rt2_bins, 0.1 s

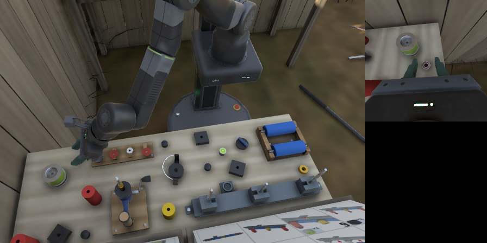R 479 -591 42, 3 -69 -72, -100 -4 0, 44. Camera 868 -321 750, -55 9 -83, 14 99 1

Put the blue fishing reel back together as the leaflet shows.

0 128 127 126 128 128 128 152
